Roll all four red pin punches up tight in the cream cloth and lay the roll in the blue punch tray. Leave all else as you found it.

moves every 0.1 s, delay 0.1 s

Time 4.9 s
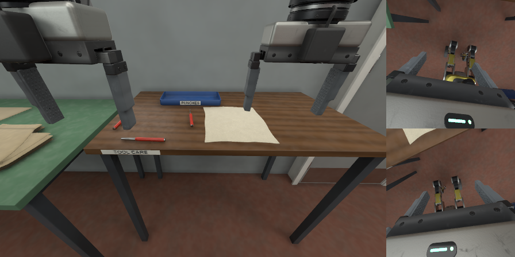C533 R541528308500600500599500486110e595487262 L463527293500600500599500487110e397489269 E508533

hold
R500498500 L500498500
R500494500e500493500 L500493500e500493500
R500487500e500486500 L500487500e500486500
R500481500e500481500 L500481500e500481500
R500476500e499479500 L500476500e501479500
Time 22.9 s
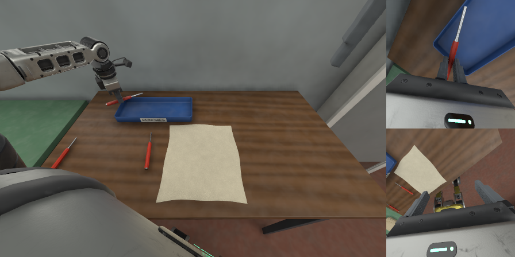C549 R565522293500600500589500455110e602481233 L419596372494599513554514417013e394532302 E527549

L482500457497481498500
L483500457497481498500
L483500457498481498500e483488465
L483500456498481498500e486489464
L483500457497481498500e488489463
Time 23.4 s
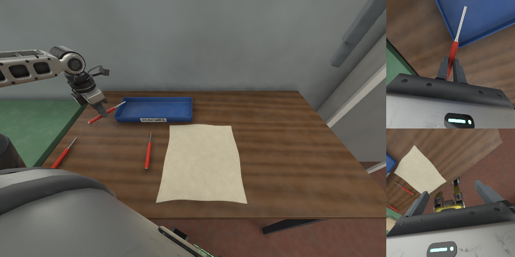C549 R565522293500600500589500455110e602481233 L410596349494600508580509440013e383526284 E527549

L483500457497482498500e491489464
L483500458498482498500e492489460
L483499458498482498500
L483500458498481498500
L483504458498481498500
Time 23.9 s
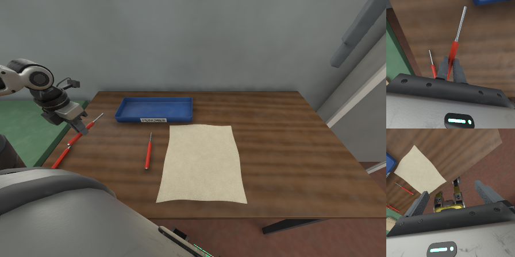C549 R565522293500600500589500455110e602481233 L401596327496600502595504470013e378520264 E527549

L484508459498482498500
L487514467499486498500
L491517477499490498500e502499484
L496512488e500503491
Le500502497
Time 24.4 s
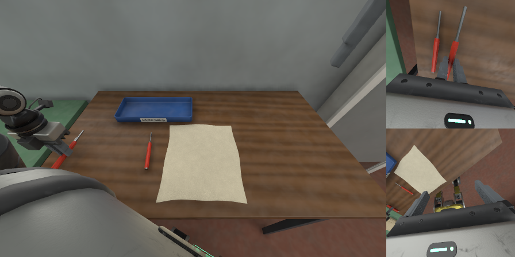C549 R565522293500600500589500455110e602481233 L395603310500600500600500496013e379516247 E527549

L500500500
hold
L499500500
L494506497
L490513495
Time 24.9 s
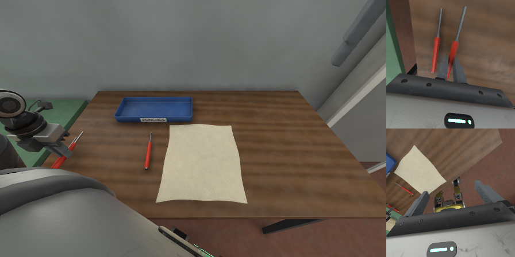C549 R565522293500600500589500455110e602481233 L394603309500600500600500496013e379515247 E527549

L492517496
L496516498
L499510500
L500503500500501500510
L500500500500501500506
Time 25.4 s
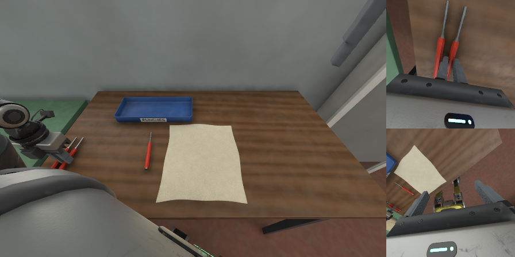C549 R565522293500600500589500455110e602481233 L392610308500600500600500496018e379516249 E527549

L500499500
L500492500
L499486500
L493488500
L488495501500500500535
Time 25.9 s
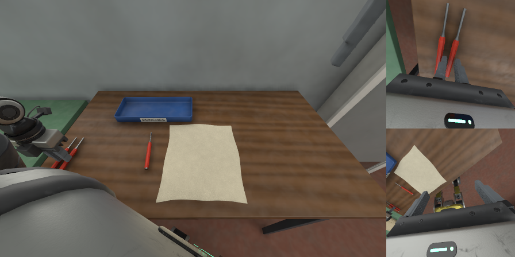C549 R565522293500600500589500455110e602481233 L391606308500600500600500495019e379515247 E527549

L490499501
hold
hold
L500501500
L500505500
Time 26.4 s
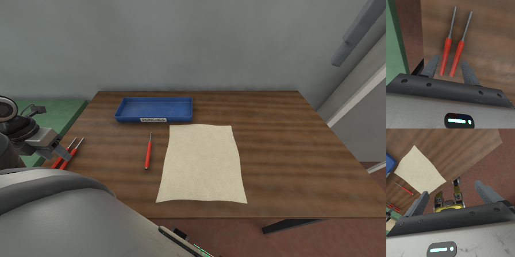C549 R565522293500600500589500455110e602481233 L388605308500600500600500495054e379515246 E527549

L500509500e499505503
L500511500e498506502
L500511500
L500507500
hold
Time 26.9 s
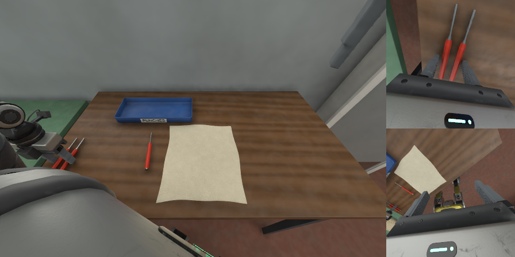C549 R565523293500600500589500455110e602481233 L388611308500600500600500495054e379517248 E527549

L500500500
L500500500500500500486
hold
hold
hold
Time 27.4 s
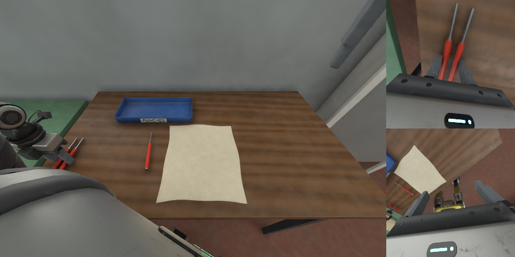C549 R565523293500600500589500455110e602481233 L388611308500600500600500495040e378518248 E527549

L500500500500500500491
hold
L500500500500500500469
hold
hold
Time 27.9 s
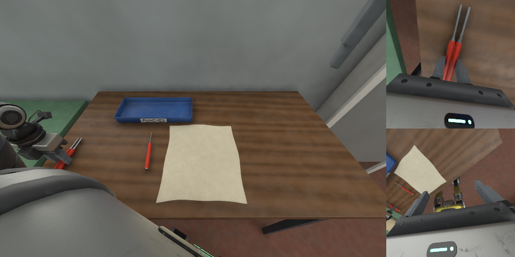C549 R565523293500600500589500455110e602481233 L388611308500600499600500495026e378518248 E527549

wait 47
L500498500
L500488500
L503476500
L514467502500505500500
L528466505500511500500
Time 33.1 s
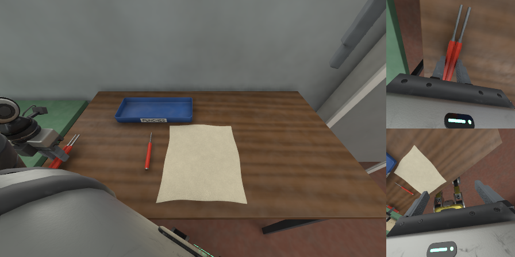C549 R565523293500600500589500455110e602481233 L389605308500600500600500494026e379516246 E527549

L539477508500515500500
L545491509500517500500e497505517
L548498509500519500500e497509526
L549499510500519500500e497511532
L548499509500518500500
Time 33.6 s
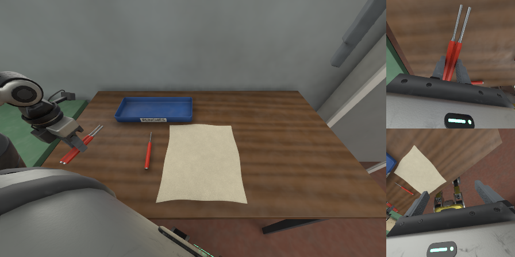C549 R565522293500600500589500455110e602481233 L411596313499600500594501465026e379515252 E527549

L548499509500518499500
L548500508500519499500
L549500509500519500500
L549499510500519500500
L548499509500518500500
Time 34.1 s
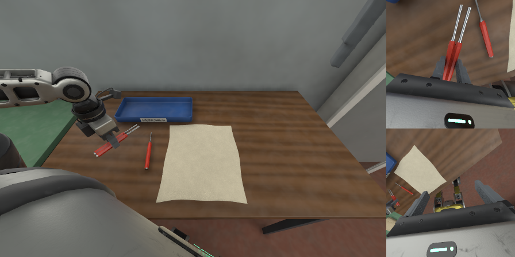C549 R565522293500600500589500455110e602481233 L437596318499600500576501435026e380522274 E527549

L548499509500518499500
L548500509500519499500
L548499509500519500500
L548499509500518500500
L548499509501518500500
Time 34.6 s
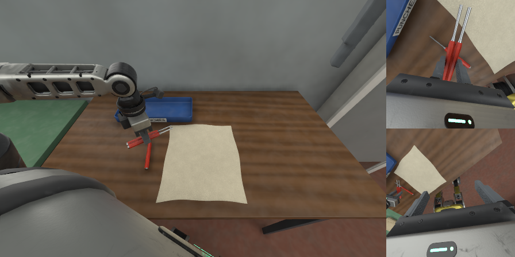C549 R565522293500600500589500455110e602481233 L462596322499600500550500413026e392532300 E527549

L548499509501519499500e539511536
L549499509500519499500e544507534
L548500509500518500500
L548503509500518500500
L546507509500518499500
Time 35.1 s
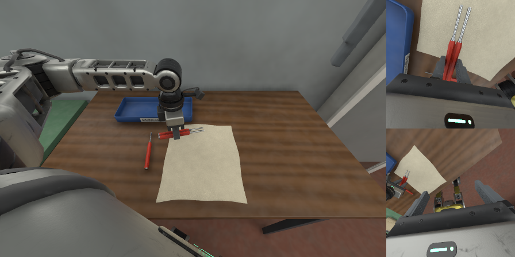C549 R565522293500600500589500455110e602481233 L488596327499600500518500402026e414538319 E527549

L537513507500514499500
L525517504501510500500
L512512502
hold
L500499500500500499500
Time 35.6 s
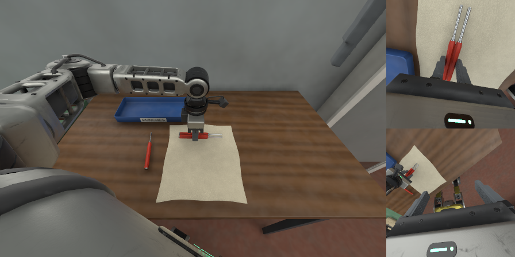C549 R565522293500600500589500455110e602481233 L502603330499600501499501400026e431543326 E527549

L499499500
hold
hold
L500499500
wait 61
L501501499
L503508497
L506516496
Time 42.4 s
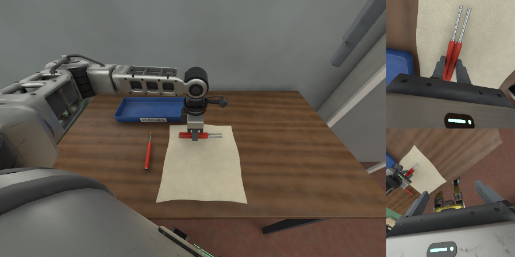C549 R565522293500600500589500455110e602481233 L502603330500600500499500400026e430543326 E527549

L505518497
L502515498
L500508499
L500502499500500500510
L500499500500500500508
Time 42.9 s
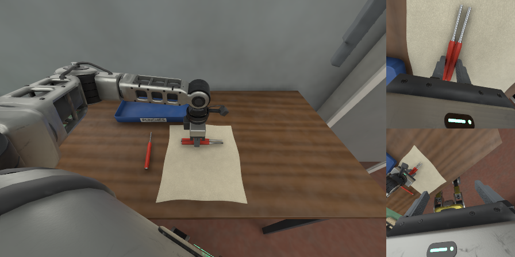C549 R565522293500600500589500455110e602481233 L504610329500600500499500400026e432547325 E527549

L500498500
L498488499
L493478497500501499500
L479479490499505496500
L464487482499508493500
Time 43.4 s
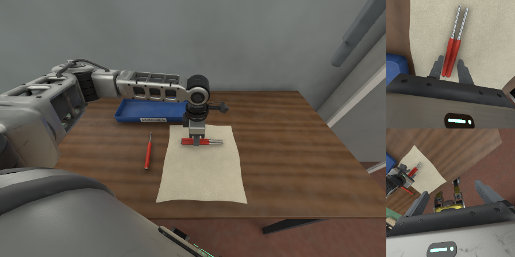C549 R565522293500600500589500455110e602481233 L503606328500600500498500400034e430545325 E527549

L455495477498510491500
L454498477497510491503
L454500477497510491500
L454500477497510491500
L454499477497510491500
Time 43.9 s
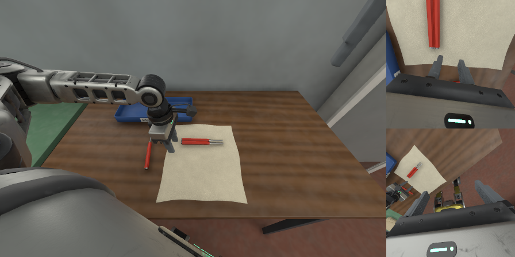C549 R565522293500600500589500455110e602481233 L481602317515599496481499402037e401539310 E527549

L454499477498510491500
L453500477498510491500
L454500478497510492503e476468442
L462499482498509493500e485477451
L473499487499507494500
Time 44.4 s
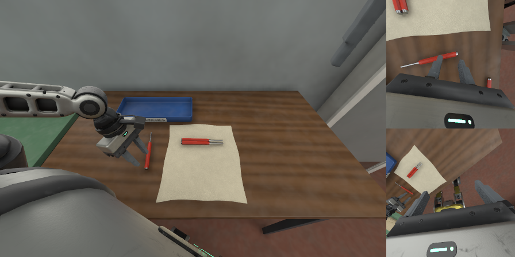C549 R565522293500600500589500455110e602481233 L456602305530595488464499407040e381522280 E527549

L485500493
hold
hold
L500500500
B500500501
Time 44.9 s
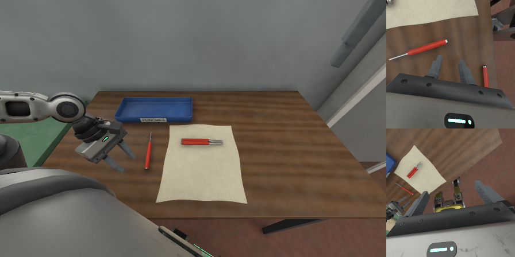C549 R565522293500600500589500455110e602481233 L449602301534593485458501409040e379518270 E527549

B500500509
B500500523
L499500500 B500500539
R499500501 B500500553
B500500564
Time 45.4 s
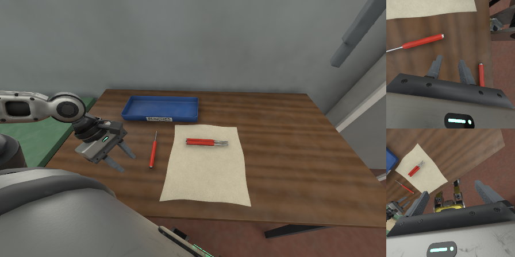C549 R565522293500600500589500455110e602481233 L449602301534593485458500409040e379518270 E527549

R499500500 B500500570
R499500500 L499500499 B500500571
B500500567
B500500559
L501500500 B500500548
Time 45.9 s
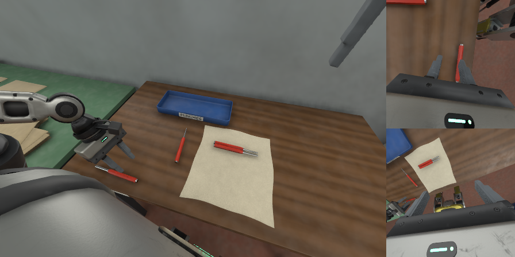C549 R565522294500600500589500455110e602481233 L448602301534593485458501409040e379518269 E527549

B500500533
R501500499 L501500501 B500500517
hold
L501500501
hold
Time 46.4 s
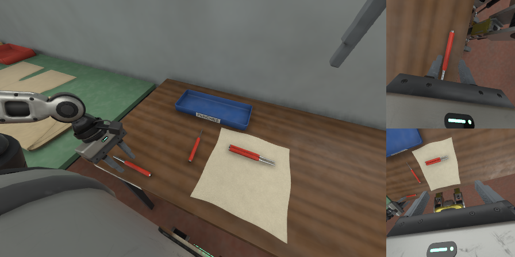C549 R565522293500600500589500455110e602481233 L449602301534593485458501409040e379518270 E527549

hold
hold
E496500
E477500
E448500
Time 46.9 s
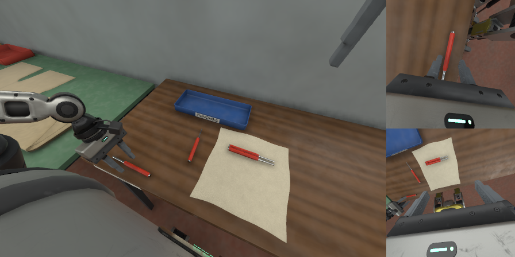C549 R564522294500600500590500456110e602481234 L448602301534593485459501409040e379518269 E526549

E422500
E414500
E429500
hold
hold
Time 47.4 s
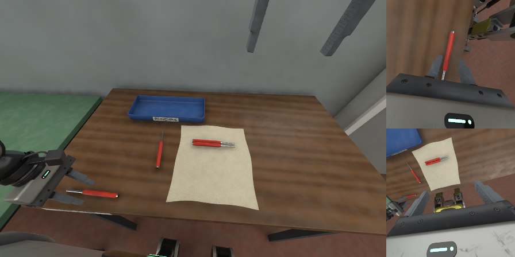C549 R537522313500600500600500491110e594481270 L426602277537593498494500400040e373518223 E505549

hold
hold
hold
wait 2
R504507502500505500500 L507508503
R509516504500510500495 L513517505500501500489
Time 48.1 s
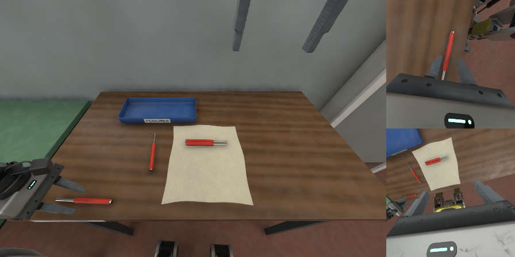C549 R534523314500600500600500494110e592481274 L424602274537593500498501400040e373518218 E503549

R514524507500514500500 L514520504
R517527508500517500489 L510517502
R517529508500518500500 L505510500
R517530508500518500492e511509498 L501503500500500500471
R518530508500519500500e511508497
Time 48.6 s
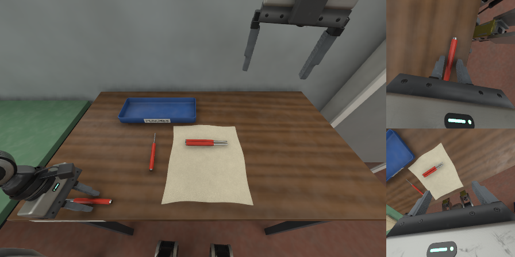C549 R542538318500600500593500463089e599487273 L429610276537593499497500400013e371522227 E503549

R518530508500519500492e510509498 L500498500
R518530508500518500500 L500487500
R518530509500518500492 L501477502500502500500
R518529508500518500500 L506481507500509500500
R517530508500519500493 L510491513500515500500
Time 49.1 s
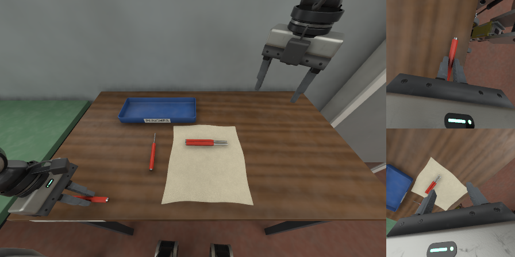C549 R551552322500600500577500437073e603491273 L429604277537593499495500400013e371521224 E503549

R517530509500519500500 L511497516499518500500
R518530509500518500492 L511499517500518500500
R518529508501518500500 L512499516500518499500
R518530508501518500492e508516502 L512499516500518500500
R517530508500519500500e507517503 L511500516500519500500
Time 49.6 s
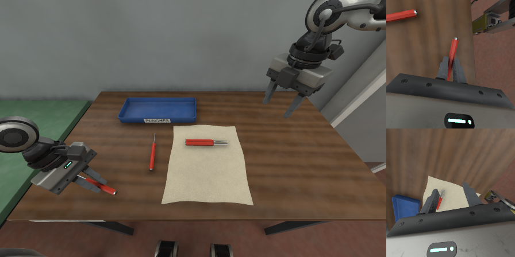C549 R561570327500600500549500413050e608500274 L436602285534593485460500408013e371530243 E503549

R517530509500519500492e507519503 L511500516500519500500
R518530508500518499500e506518503 L511500516500518500500
R518529508500518500492e505518503 L511499517501518500500
R518529508500518500500e504517503 L511499517501518500500
R517529508500518500488e504520503 L510499516500518500500
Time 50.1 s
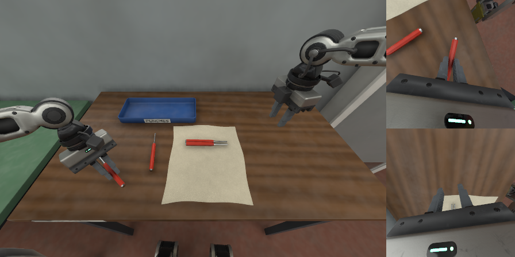C549 R570584331500600499519499402034e610507275 L441602293528593475434500425013e374536256 E503549

R514524507501515500500 L510500516500518500500
R511518505501511500500 L511500517500518500500
R505509503500506500500 L511499517500518500500e517505529
R502504501 L510499517500518500500e518503528
L510500516501519500500e519504526
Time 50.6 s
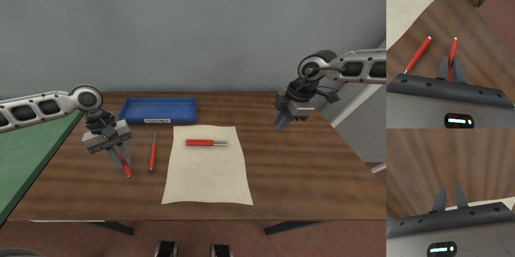C549 R575594334500600499499499400022e611514276 L447602302518593467413500451013e382541272 E503549

L510500516501519500500e519503524
L510499517500518500500
L510499517500517500500
L508500515500515500500
L506500511501511500500
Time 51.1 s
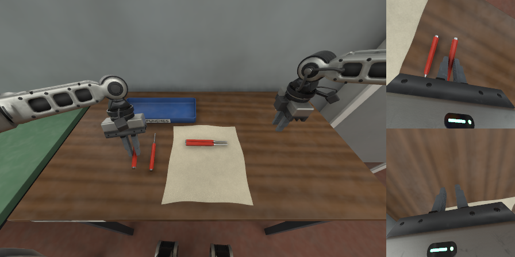C549 R575594334500600499499499400022e611514277 L452602311506593463402500483013e392543285 E503549

L503499506501506500500
hold
hold
hold
L507507498500501500500
L513514496
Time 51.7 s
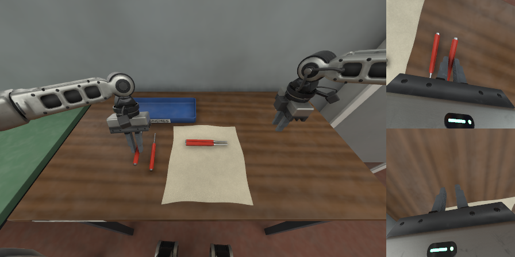C549 R575594334500600499499499400022e611514277 L453602313503593463400500490013e396543288 E503549

L511517497
L504516499
L500510500
L500504500500500500510
L501500500500500500506
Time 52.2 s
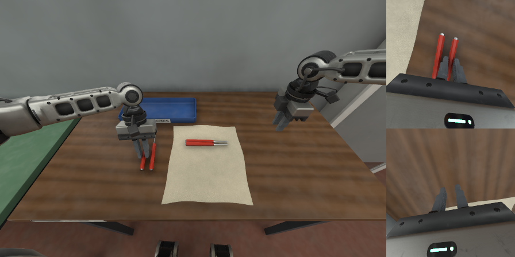C549 R575594334500600499499499400022e611514277 L457610312503593463400500491013e399547289 E503549

hold
hold
L500499499
L500492500502500500500
L501485501504500500503
